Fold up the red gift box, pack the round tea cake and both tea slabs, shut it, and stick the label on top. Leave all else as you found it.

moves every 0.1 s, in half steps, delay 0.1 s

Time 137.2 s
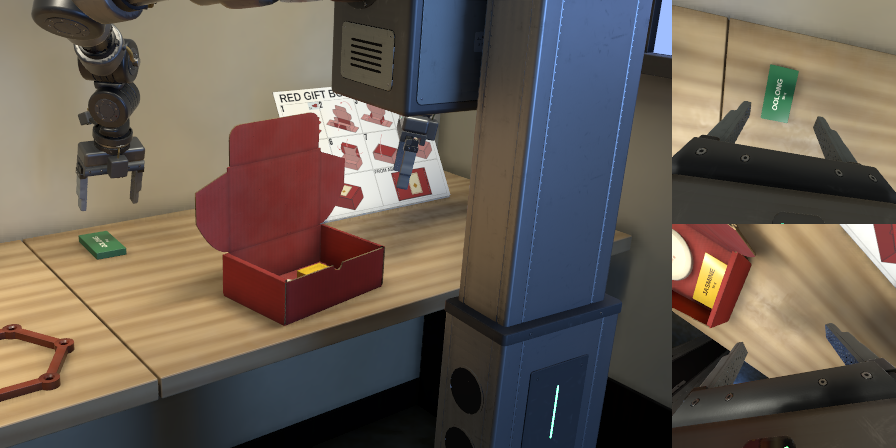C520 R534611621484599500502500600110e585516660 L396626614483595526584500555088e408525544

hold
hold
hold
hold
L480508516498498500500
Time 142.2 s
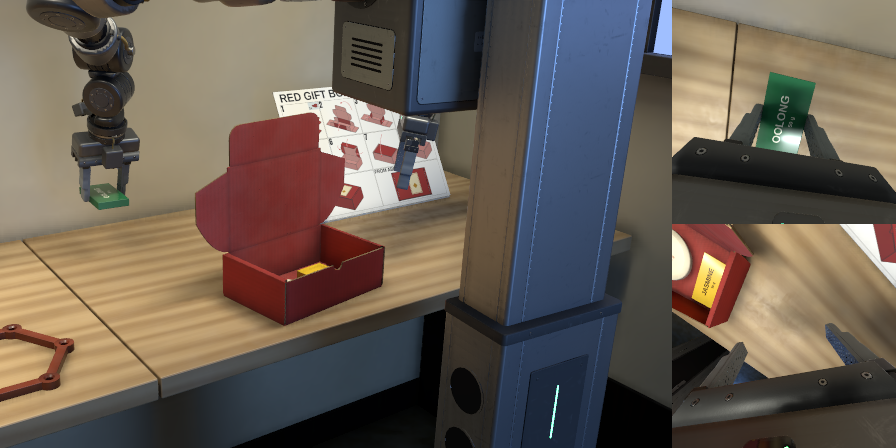C520 R534611621484599500502500600110e585516660 L398620607483595525583500556057e404521538

L567468400
L567468402
L567468402
L562470407
L543480435
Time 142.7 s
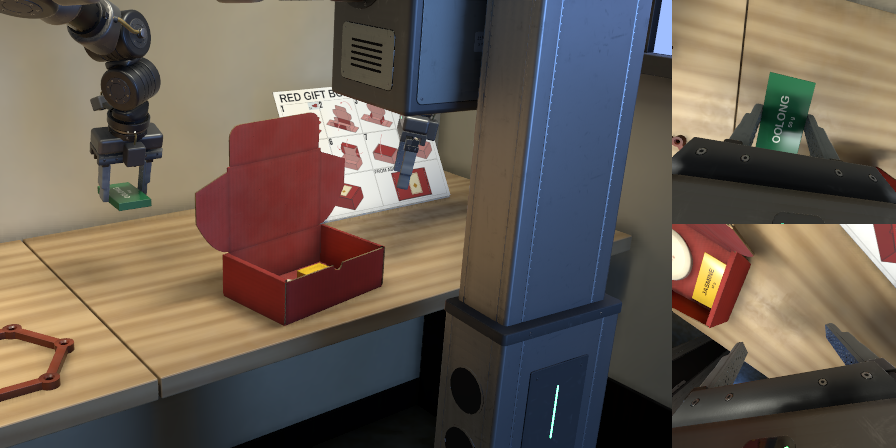C520 R534611621484599500502500600110e585516660 L413612584483595525583500555057e397516520

hold
hold
L500502502
hold
B497500501
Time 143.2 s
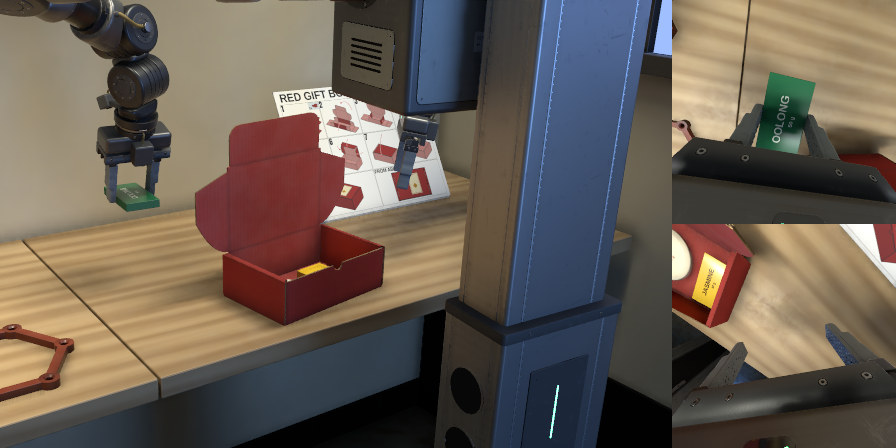C520 R534611621484599500502500600110e585516660 L415611580484596524583500556057e397516518

B487500504
B472500507
B458500506
B447500505
B440500509
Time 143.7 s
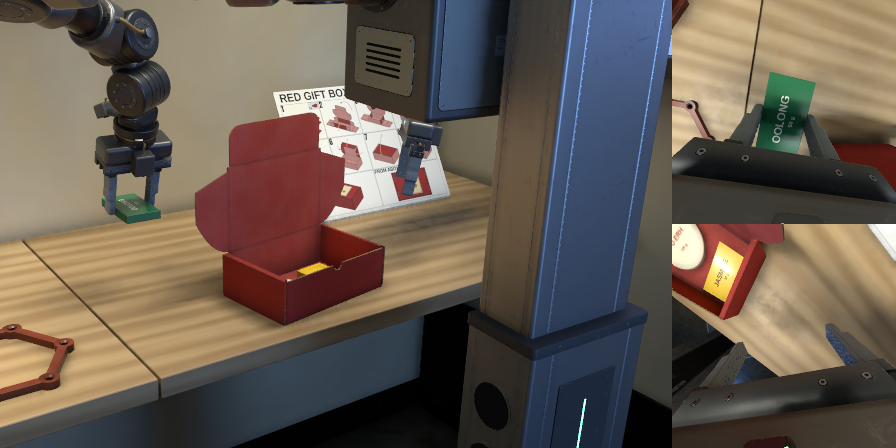C520 R538611607484599499498500600110e588516648 L421612561483596523581500559057e406516497

B437501511
B439501511
B445501512
B455501512
B467501508
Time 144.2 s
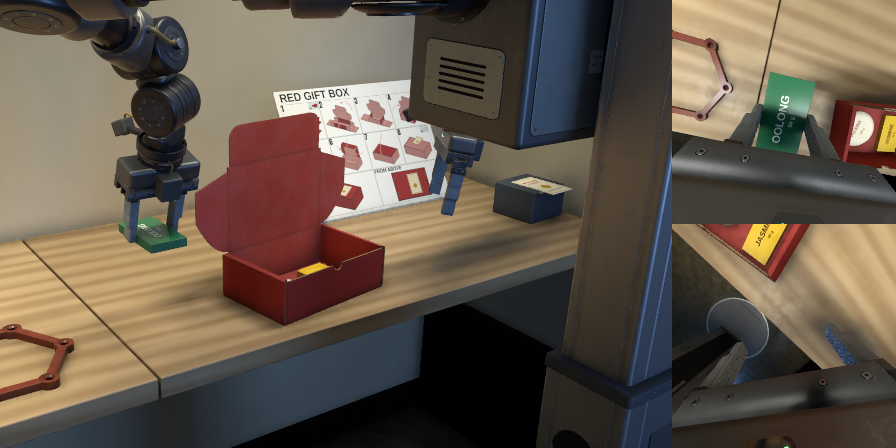C520 R551610581484599499493500600110e598516625 L436611530482596523578500563057e423516466

B482501505
hold
hold
hold
hold
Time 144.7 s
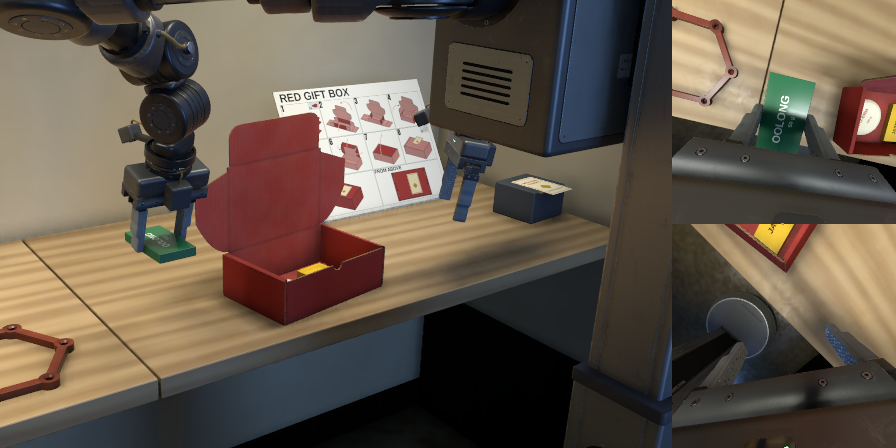C520 R552611579484599498493500600110e600516621 L438612527482596522578500563057e426516462

hold
hold
hold
hold
L534506533500498500500 B500500500
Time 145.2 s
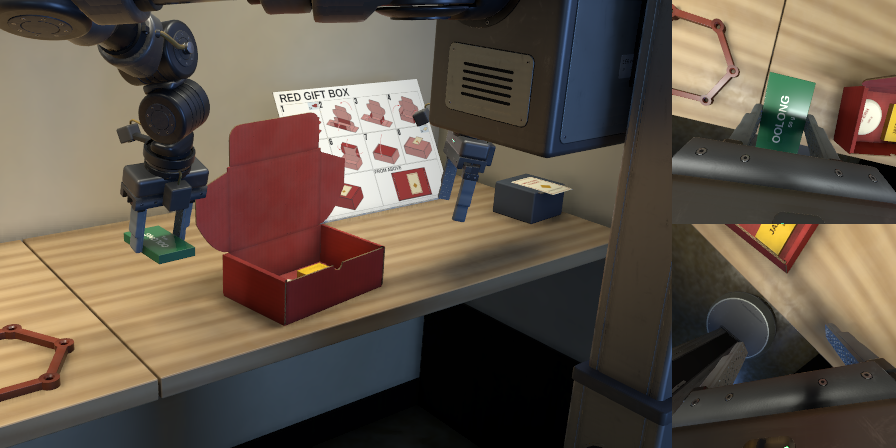C520 R552611578484599499492500600110e599516621 L438611526482596523577500563057e426516461

L571510563500496500500
L596514587500496500500
L599514591500496500500
L596514589500496500500e552518632
L594514586500494500500e564514633
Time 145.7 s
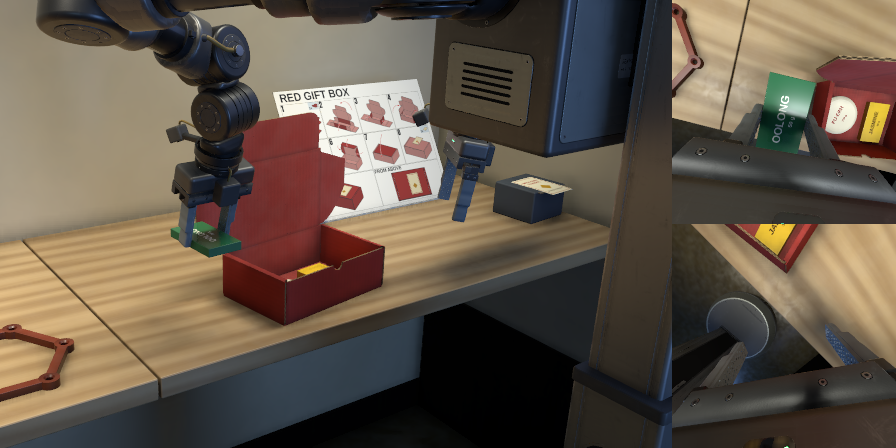C520 R552611578484599499492500600110e599516621 L458614544481596522575500566057e433521488

L592514584
L596514585500496500500
L598514585500496500500
L596514585500494502500
L596514585
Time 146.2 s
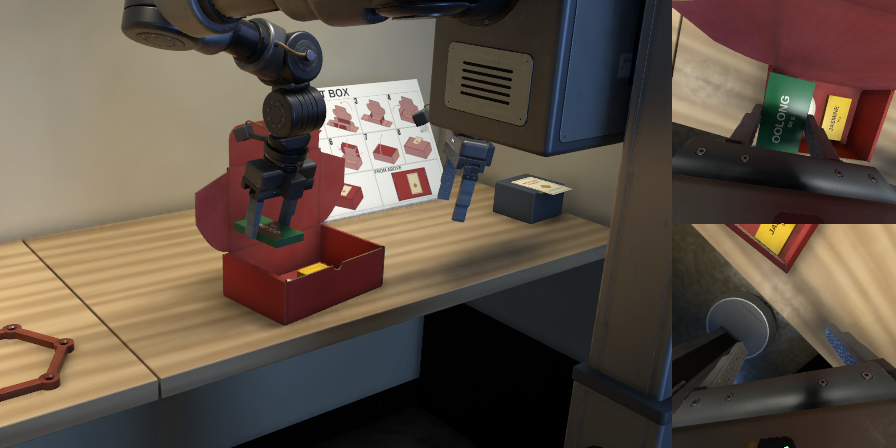C520 R552611578484599499492500600110e599516621 L480618564480596520572500569057e451525515

L596514587502494500500
L596516585
L589514580502494500500
L562508552
L527502522
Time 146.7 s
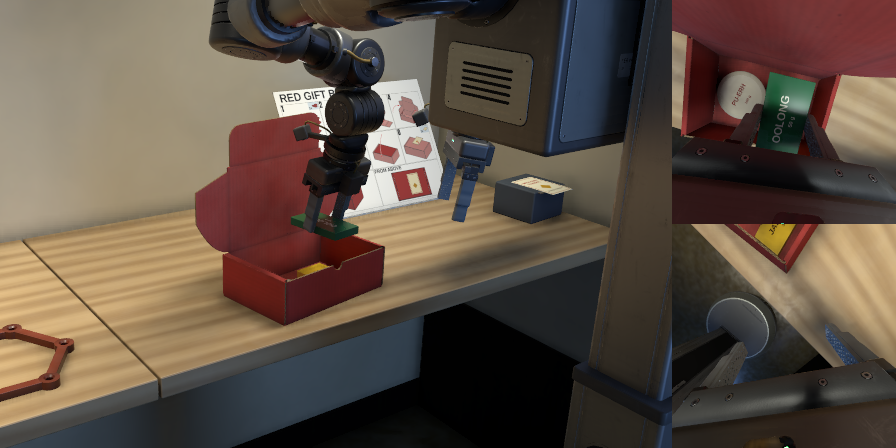C520 R552611578484599499492500600110e599516621 L501622583479596520569501572057e475530533

hold
hold
hold
hold
hold
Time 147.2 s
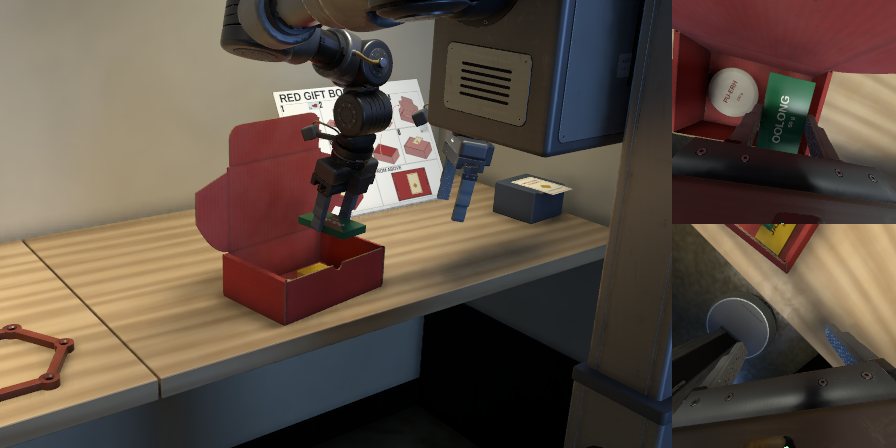C520 R552611578484599499492500600110e599516621 L502622583479596520569500572057e475530533

L500498502
hold
hold
hold
hold
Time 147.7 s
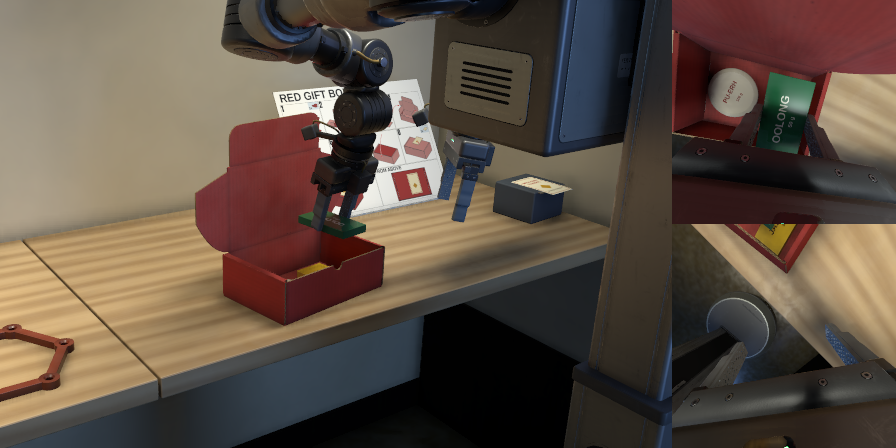C520 R552611578484599499492500600110e600516621 L501621583479596520569500572057e475530533

L502528500
L500556500e512530498
L500578498e519542496
L498576500
L500570498
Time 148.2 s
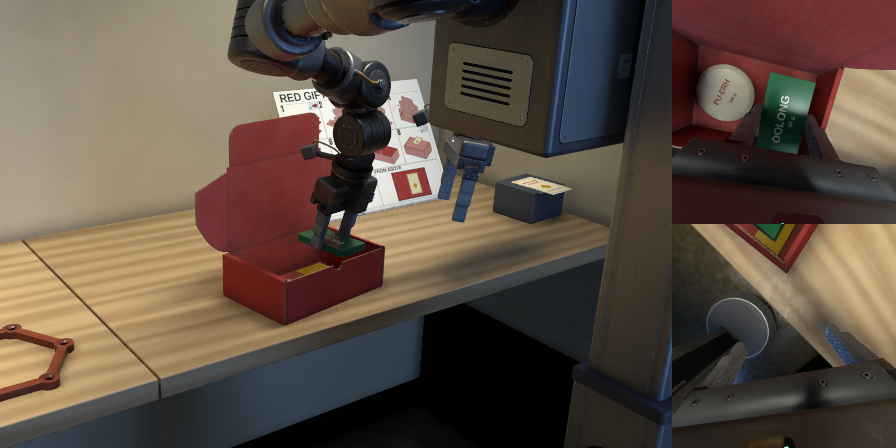C520 R552611578484599499492500600110e600516621 L502634584479596520569500572057e478537532

L500562498
L502546498
L500530498
L500514500
L500504500500500500511
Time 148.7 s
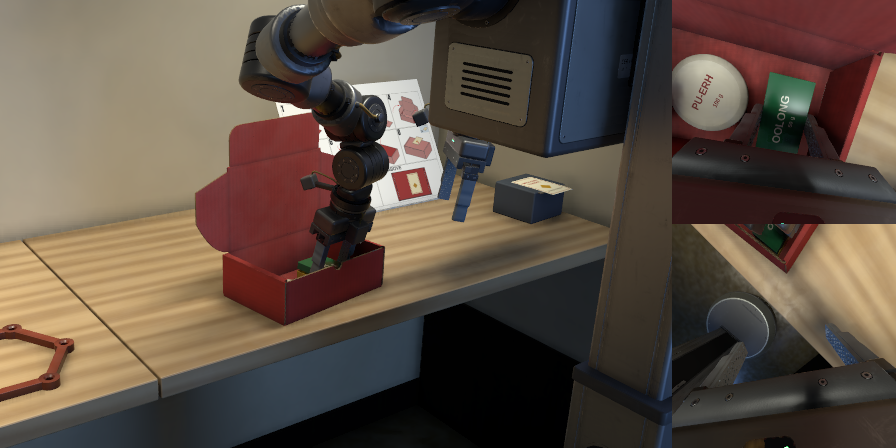C520 R552611578484599499492500600110e599516621 L501644583479596520569500572057e482544531

hold
hold
L500500500
hold
hold
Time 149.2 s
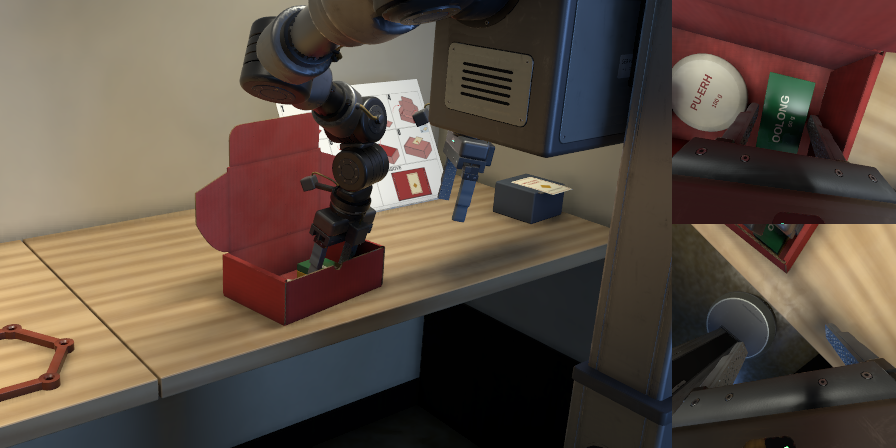C520 R552611578484599499492500600110e600516621 L502644584479596520569500572068e482544531

hold
hold
hold
L500500498
hold
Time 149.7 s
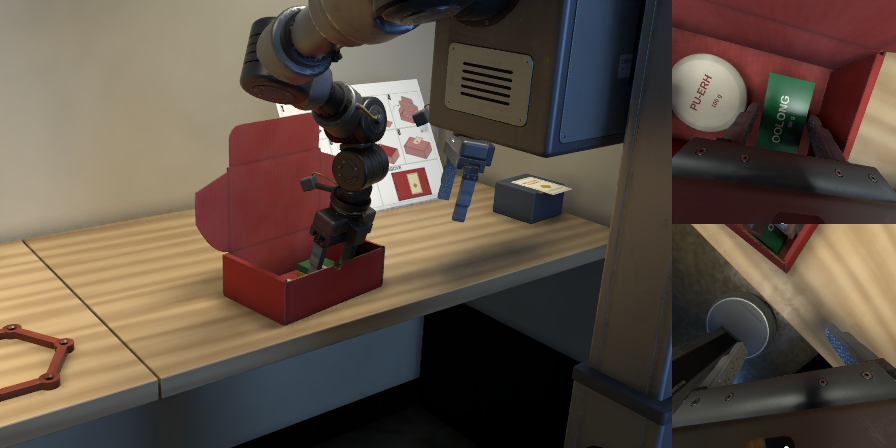C520 R552611578484599499492500600110e600516621 L502644583479596520569500572068e482544531

hold
hold
L500482498
L500462500
L498438500
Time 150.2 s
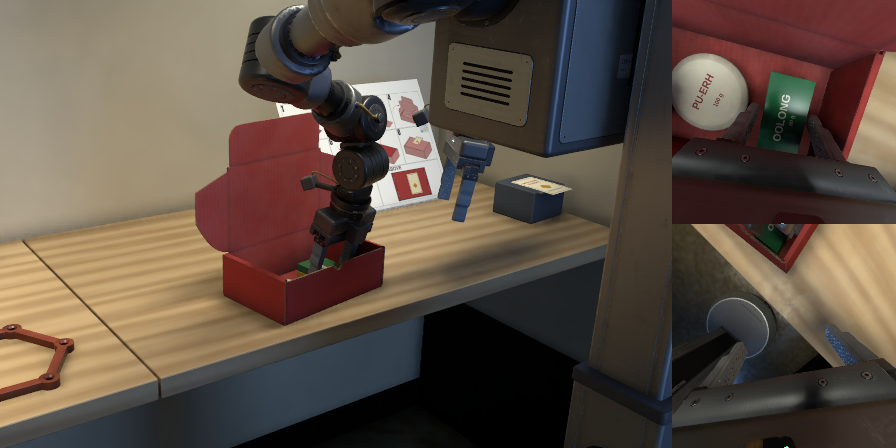C520 R552611578484599499492500600110e600516621 L502641583479596520569500572068e480542531

L498424500
L500414500
R494494501500504500460 L495414495498500500483
R467468506500522502500 L474442468
R436440514501542504460 L450474437500500500470
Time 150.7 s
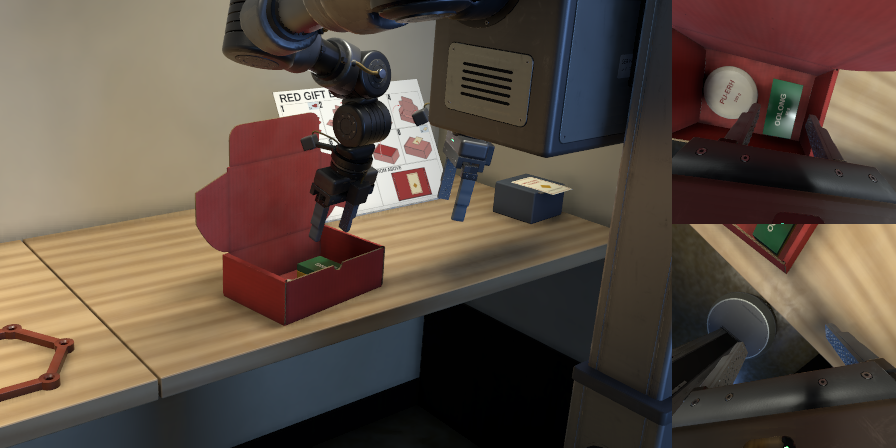C520 R551609578483599499497500600104e598515621 L500623582479596520570500572051e473531531

R411420517501556506460 L430498415e414490445
R407416514501560504460 L427502410
R409414517501560504460 L427502410
R413416519503560504468 L432500413
R415418521503560506500e433418457 L432500415498500500500
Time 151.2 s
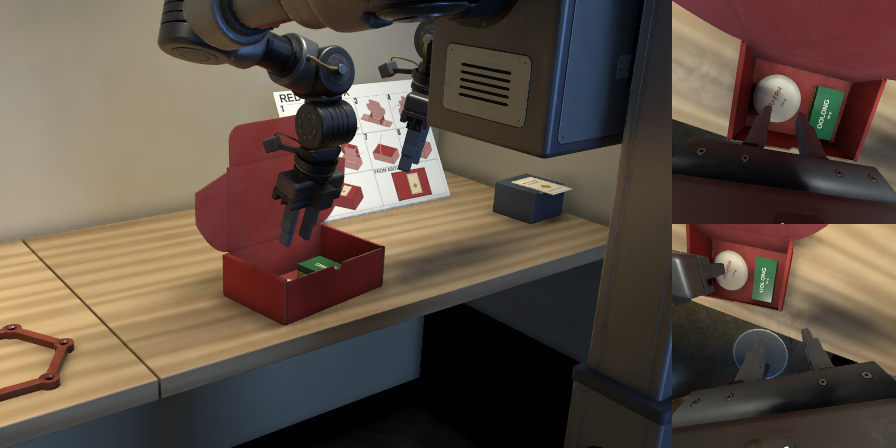C520 R530589583481598509544500590033e583499616 L484623561479595521570500572034e453529516

R419422518503558504500e436410452 L436500417
R444446511503538504500 L455502442
R475476503
R498496502500504500500 L498500498
hold
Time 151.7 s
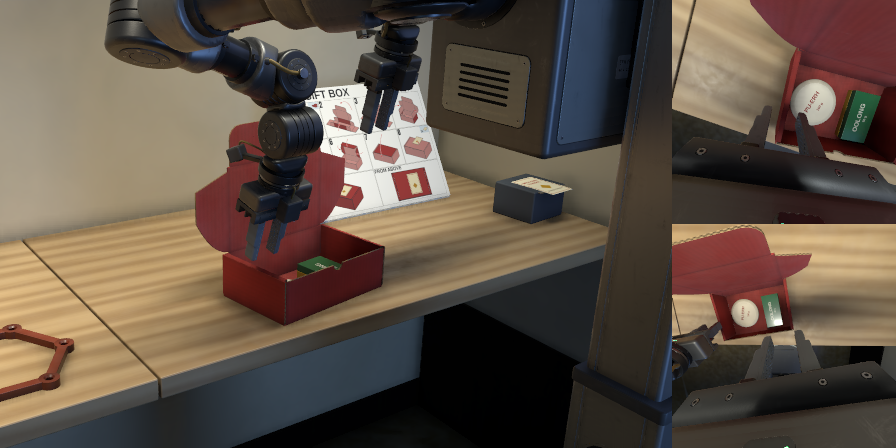C520 R518579584482597516566500575030e574487609 L474623549479596521570500572034e444529505

R503500504500500500500
hold
hold
L497500496
hold
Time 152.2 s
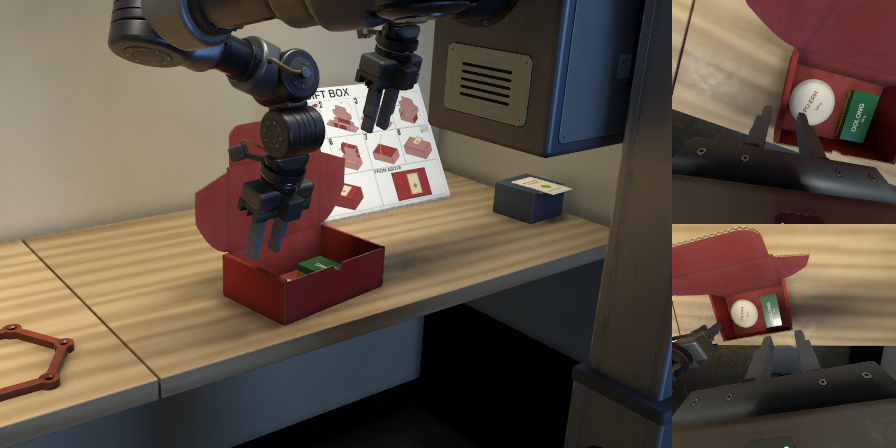C520 R518579585482597516566500575030e574487609 L474623550479596520570500572034e444528505

L500500500
hold
hold
hold
B502500505
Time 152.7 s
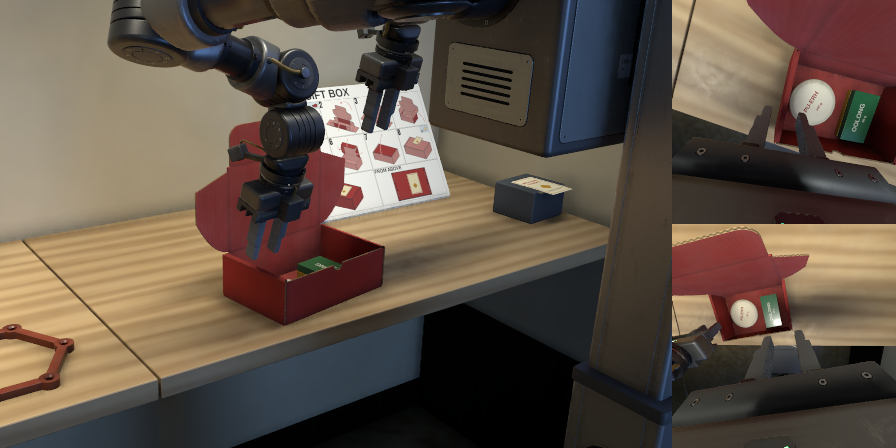C520 R518579585482597516566500575030e574487609 L474623550479596520570500572034e444528505

B508500519
B515500535
R494502499 L494502499 B519501544
L492504499 B517501539
B511500524
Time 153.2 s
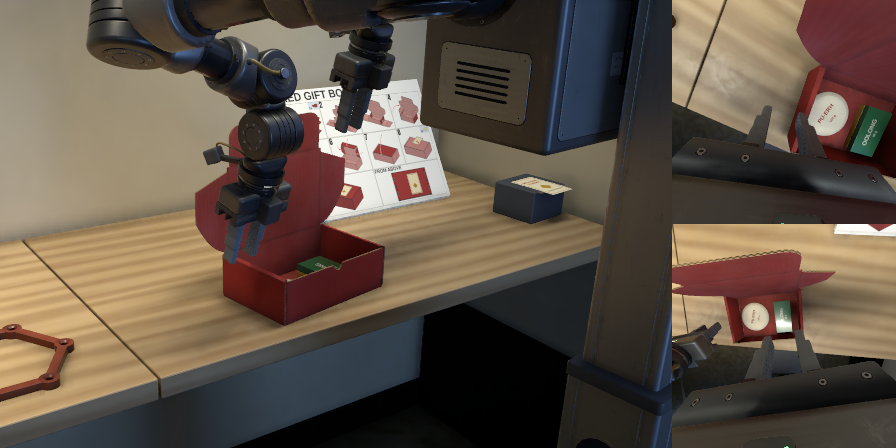C520 R502579583480597514558500582030e555487612 L462623542477596518561500579034e437528494

hold
R514496500 L512494502
hold
R502500502
hold
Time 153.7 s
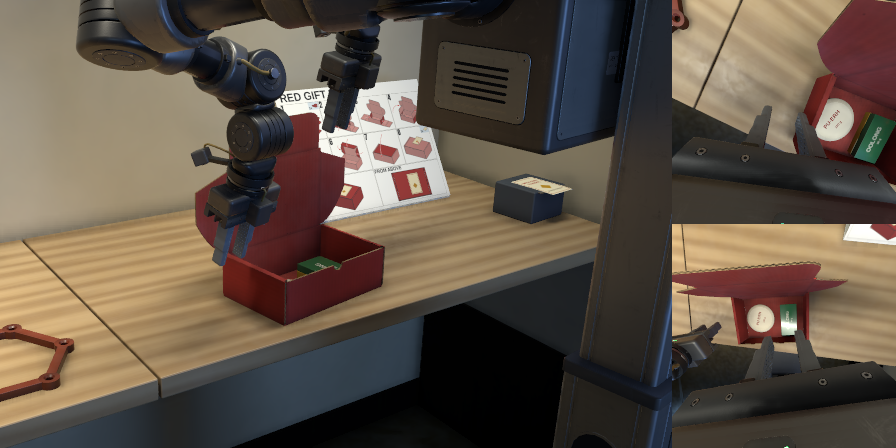C520 R502578582480597514557500582030e553487613 L462622542476596517560500580034e436529494

hold
hold
hold
hold
hold
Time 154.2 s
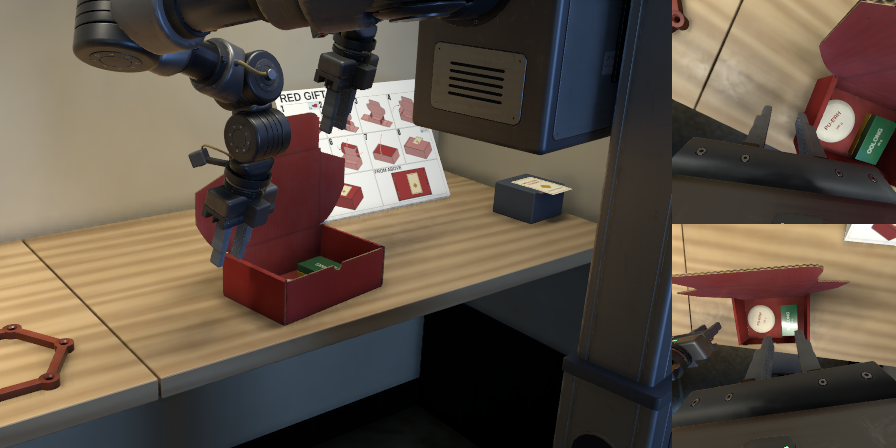C520 R501579582480597514557500582030e553487613 L462623542477596517560500580034e436529494

R469474502502518500500e483466476 L509498491496468485500
R447452503502534502500e468444454 L522492483492436471500e502482512
R453454502502532502500 L533486480491416463500e499478508
R480478499 L535486480491414463500
L538486483493414461500
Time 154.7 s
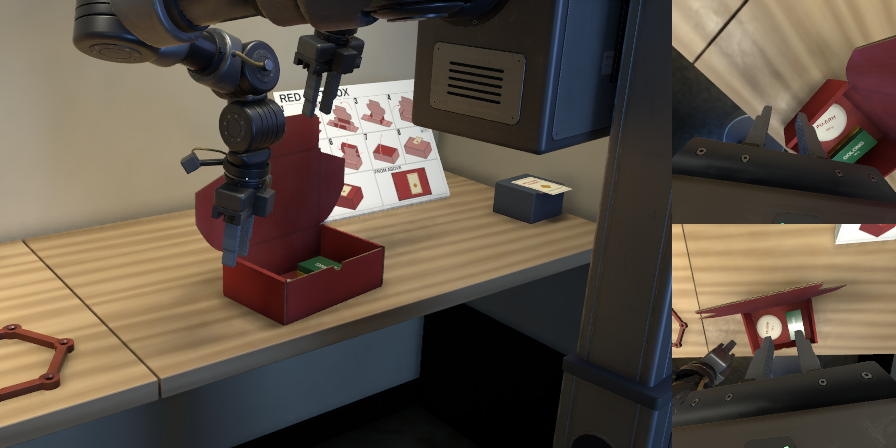C520 R493572582482597518570500572030e548480606 L466621538492600505517496598034e436526494

L538486487499414462500
L534486488507414461500
L532486490513414461500
L530484490517414462500
L529484492516420466500
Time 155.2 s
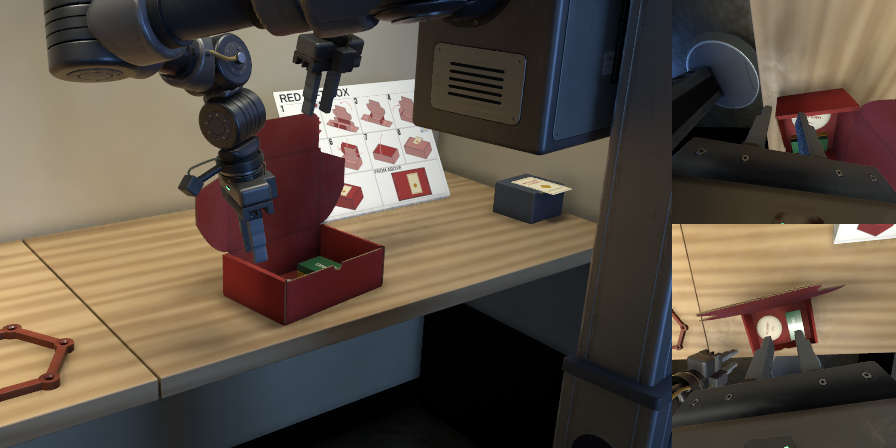C520 R493572583482597518570500572030e549480606 L475617536519597515447497585034e430532477

L519488496511446477500
hold
R502500502
hold
hold
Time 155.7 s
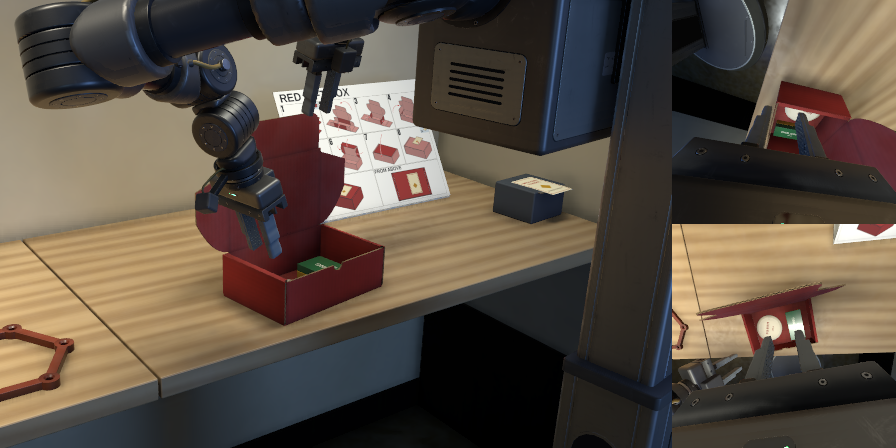C520 R494572583482597518570500572030e549480606 L477616536524594525428500570034e429535468

hold
hold
R498500498 L504500501
hold
hold
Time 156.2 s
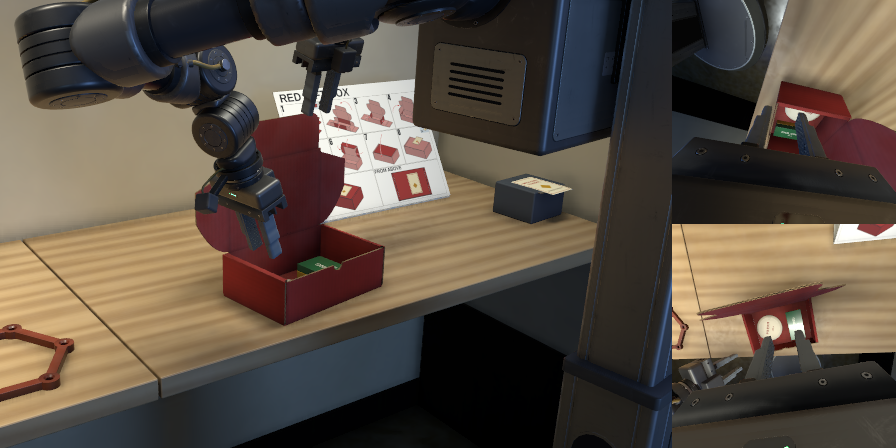C520 R493572583482597518570500572030e548480606 L478616535524594525428500570034e429536468

L500500500
hold
hold
R477502525
R452504548
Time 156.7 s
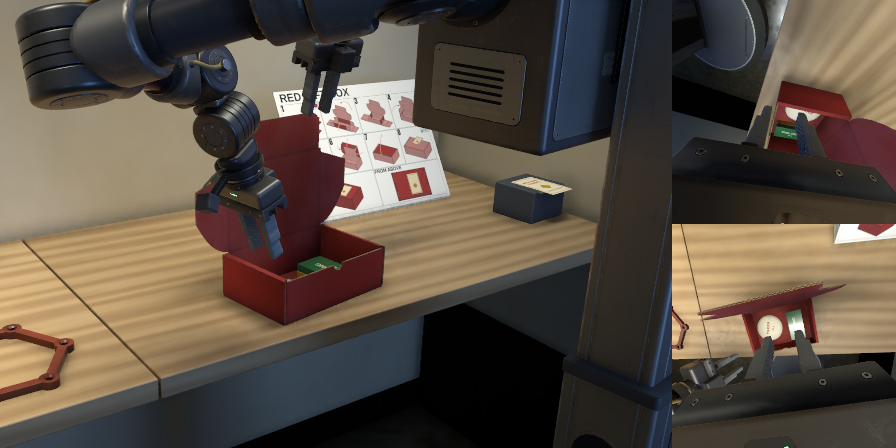C520 R492572584482597518570500572030e548480606 L478616535524594525428500570034e429536468

R433506564
R436506560
R459512539502500502500
R486520514
R507520493
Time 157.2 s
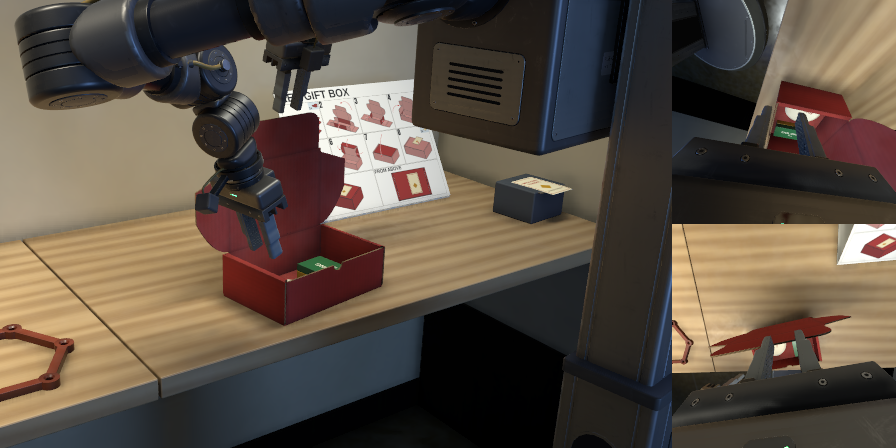C520 R481575595482597518570500572030e545485605 L477616536524594525428500570034e429536468

R516514486
R521514480
R525518477
R530526472e501506504
R535536466e499512504
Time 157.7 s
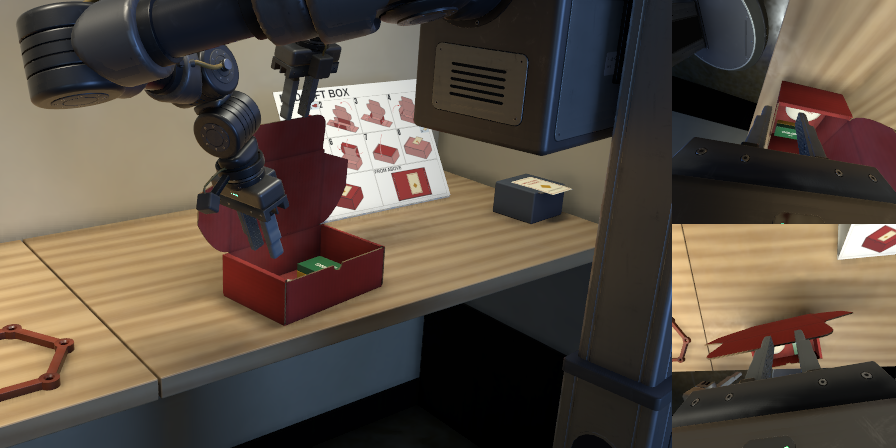C520 R486576590481596519570500571030e546485606 L478616535524594525428500570034e429535468

R539554465e496526503
R537572466498498498500
R527584475
R516582486
R507584495
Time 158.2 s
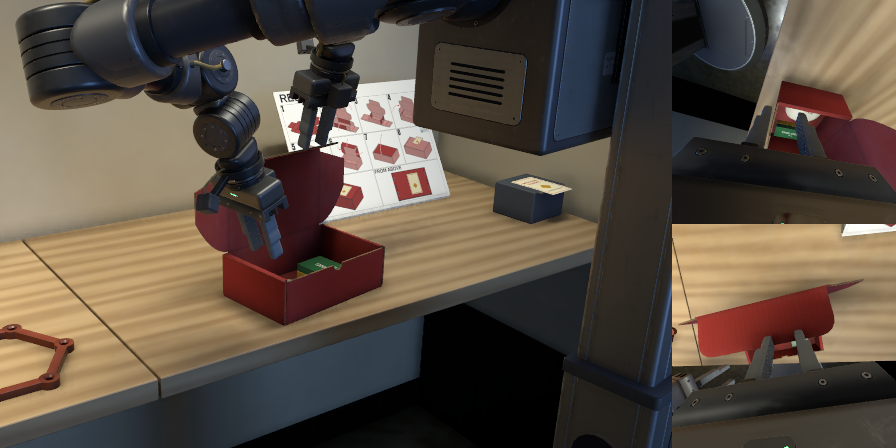C520 R493590583481597518570500572030e545493606 L477616536524594525428500570034e429536468

R495580505
R484570518
R481554520
R509524493
R549498464500500500477e502492502
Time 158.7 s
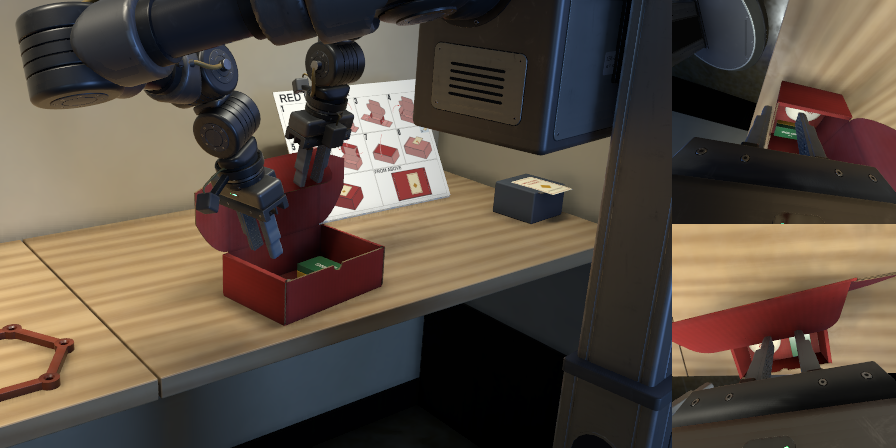C520 R491604585482597518569500572030e543505606 L477616536524594525428500570034e429535468

R585492483
R601504529498500500470 L508502503
R595516575486500498500 L538518531
R574518596472498496500 L571536561
R555518610462498495500 L578554566
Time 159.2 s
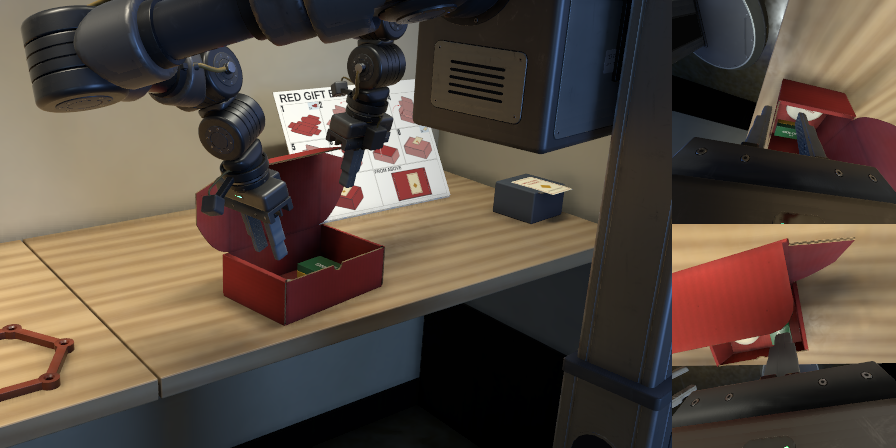C520 R511605592482598511569505572000e560504620 L483619540524594525428500570034e432539475

R544516614456496496500e632514569 L560562552
R536510611454496498500e607512548 L538570531e522534531
R525508606456496498500 L522570519500498500483e531546522
R498514596466496498500 L509548511
R467526583476498497500 L503522504500500500466
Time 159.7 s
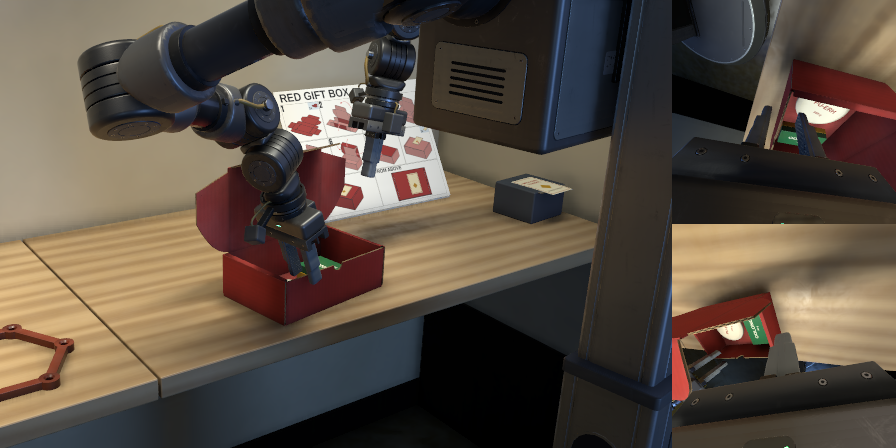C520 R518608618485596476567527569000e581508631 L493634549524594524428501569028e441550485

R434536556486498498500 L498502502
R414536527 L498500498
R421528488 L498504498
R443516460504502501500 L498508498
R483508456505502507500
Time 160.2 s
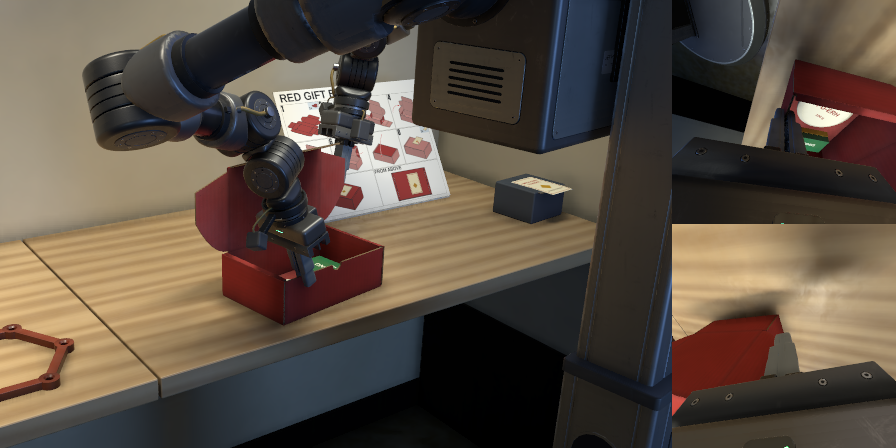C520 R502615622486594470567531567000e563517621 L493635549524594525428500570003e441550485

R516506466508502513500
R533504476513504526500 L500508498
R532500474518504536500
R523496461526500548500
R515490445536498551500
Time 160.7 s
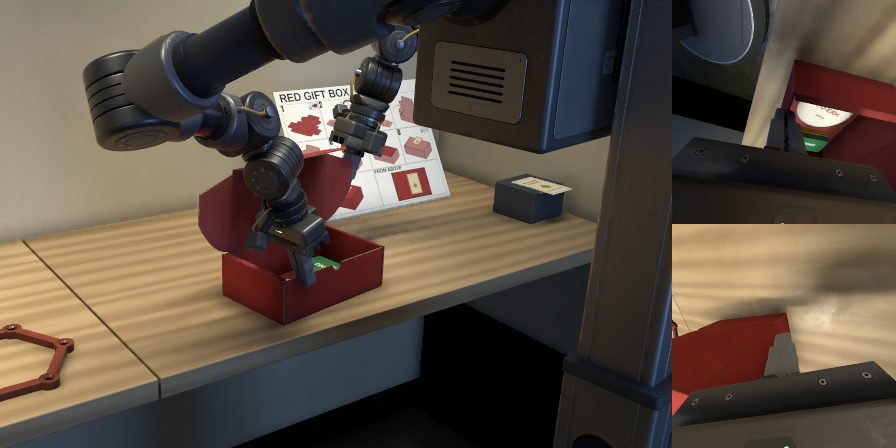C520 R507616615464592483560537571000e584518631 L493635549524594525429500570003e441550485

R505490432549496546500e559528512
R493490429559494540500
R483496431566490535500
R476502438564488532500
R466506449557482531500
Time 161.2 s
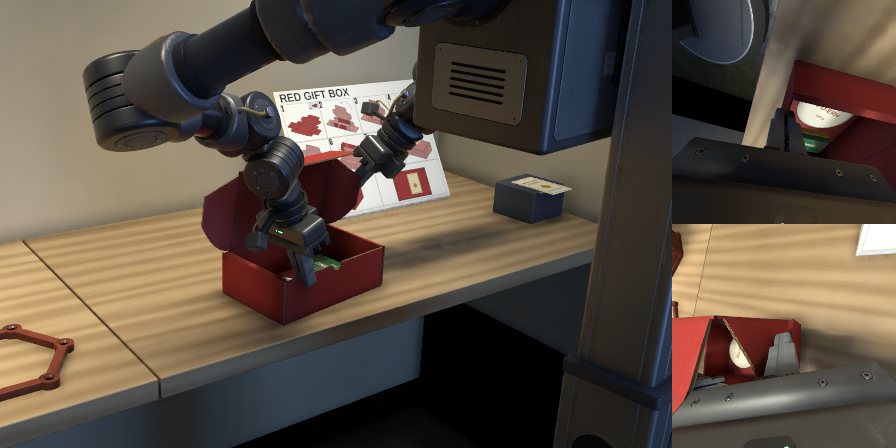C520 R506614601435574519545517588000e591529630 L492634549524594525428500569003e441550484

R455508458549478526500e486594466
R439502470534470520500e492572471
R423500472519462512500e480534481
R421498484505466505500
R437500504
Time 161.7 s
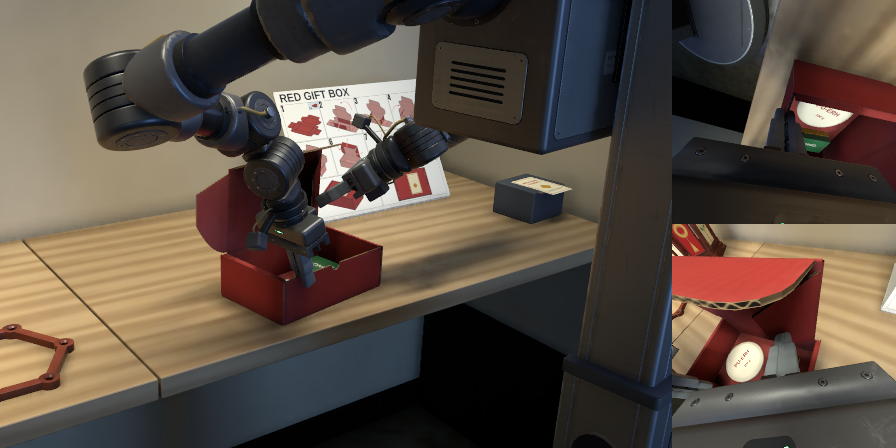C520 R492615593421559518522500598000e586542625 L493635549523594525428500569003e441550485

R462500513
R483500510
hold
hold
R550500486 L502502500500500500530
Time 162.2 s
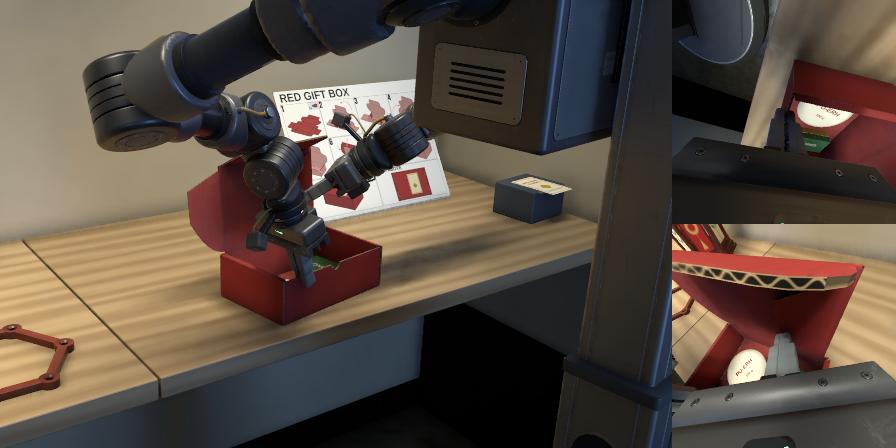C520 R487615594421559516519500598000e583541625 L493635549523594525428500569003e441551485

R594502472496504499510 L500492498500500500531
R601506468467524494508e567508515 L489456491
R568506470433546489512e539494511 L474418483502506500506
R540508473413562487500e517486508 L444414481509536505500
R532512470407566484512e511488507 L420436482515570512485
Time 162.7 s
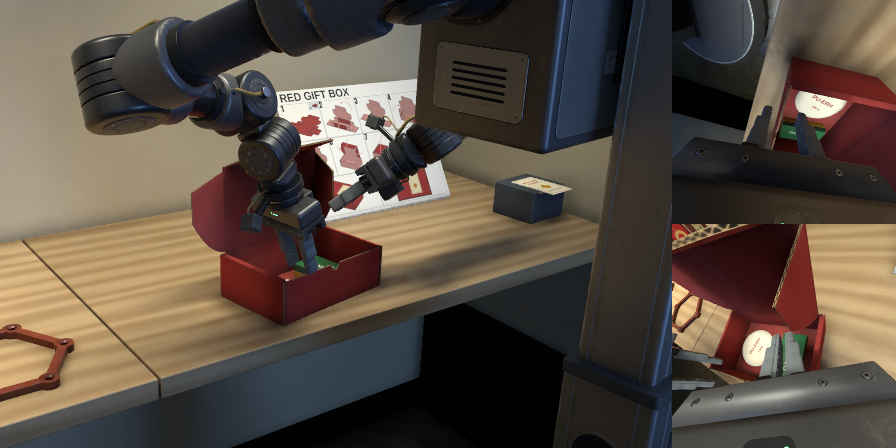C520 R504616588427568512543531585012e594541627 L488623547524594525433497574034e436542482

R530510470406568482500e509488507 L401456485520592517500
R532508474406568482505e511490505 L394464491522600517478
R534510474412572475500e496488503 L392466492522604519500
R534512474421576468505e478484501 L390466492524606519473
R529512477433578457500 L394468493524604519500
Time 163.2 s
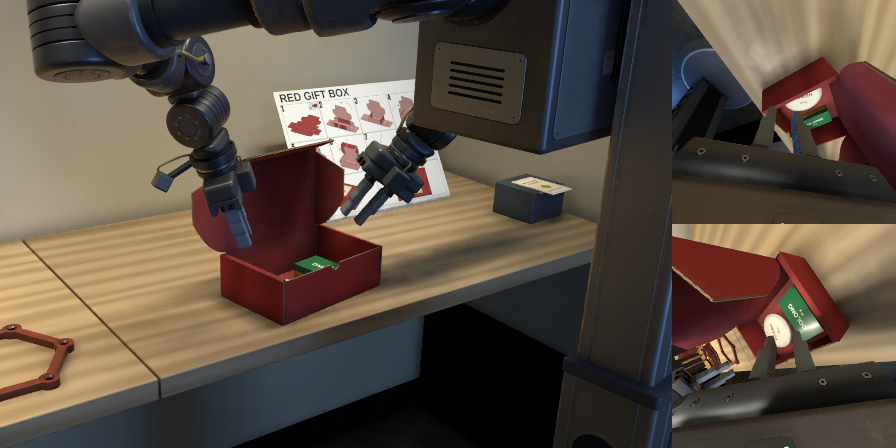C520 R511618581442581494581558510028e595539628 L464614544529594520509477597008e429527475

R531514480438580450504 L394474497522600517492
R529516481441580444500 L403486516518582514500
R529520481443580442500 L416500542513560512500
R520530482455564454500 L443518571507532507500
R508542481470544468500e470520484 L467530589
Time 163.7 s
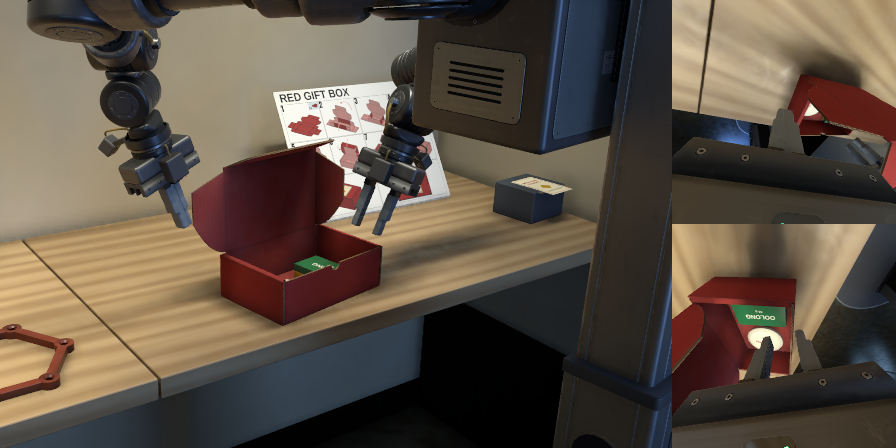C520 R517623577472594480578510438032e584537626 L442612550530594515564469570000e430519484

R499558480484522484500 L504530581
R487566478493508493485 L532522563500500502500
R490550485 L536510535
R495524491
hold
